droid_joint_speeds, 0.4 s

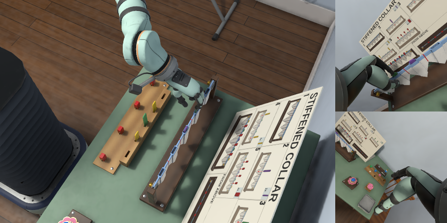R joints 156 93 -115 111 -105 89 -161, 466 -288 383, 0 0 -100, 100 0 0, 81, tips 13 -10 103, 18 89 104, 3 90 105. L joints 78 55 -60 88 66 -81 88, 671 209 134, 18 0 -98, -97 -16 -18, 9, tips 12 -25 104, 12 -55 105, 5 -37 62. Torso joints 205. Camera 819 -183 904, -22 40 -89, 88 48 0

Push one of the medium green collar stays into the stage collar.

[0.02, 0.03, 0.00, 0.02, -0.01, 0.02, 0.00, 0.00, 0.000, 0.000, 0.000, 0.000, 0.000, 0.000, 0.000, 0.000, 0.000, 0.06, 0.06, 0.04, 0.12, 0.12, -0.15, 0.07, 0.91, 0.000, 0.000, 0.000, -0.001, 0.002, 0.000, 0.000, 0.000, 0.000, 0.000]
